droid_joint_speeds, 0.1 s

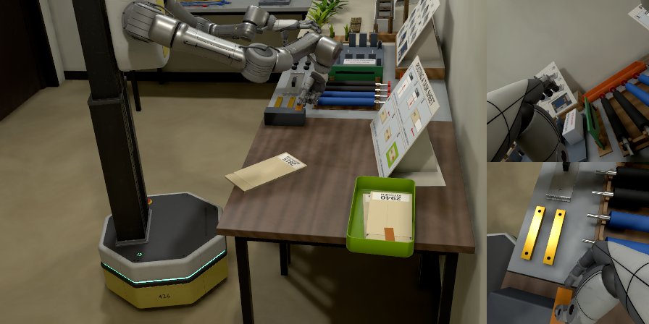R joints 64 23 -61 67 84 -95 0, 608 -82 57, -61 -41 -67, 27 69 -67, 18, tips 15 27 134, 16 74 135, 7 48 80, -11 43 71. L joints 21 46 -35 120 2 -57 54, 661 239 172, 46 -7 -88, -87 13 -47, 104, tips 6 39 115, 25 -142 112, 7 -142 112, -11 -143 108. Torso joints 712. Base. Camera 327 -2144 1000, 2 87 -49, 100 -6 -7

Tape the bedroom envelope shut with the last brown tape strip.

[0.00, 0.00, 0.00, 0.00, 0.00, 0.00, 0.00, 0.89, 0.000, 0.000, 0.000, 0.000, 0.000, 0.000, 0.000, 0.000, 0.000, 0.000, 0.000, 0.000, 0.00, 0.00, 0.00, 0.00, 0.00, 0.00, 0.00, 0.00, 0.000, 0.000, 0.000, 0.000, 0.000, 0.000, 0.000, 0.000, 0.000, 0.000, 0.000, 0.000, 0.000, 0.000, 0.000, 0.00]
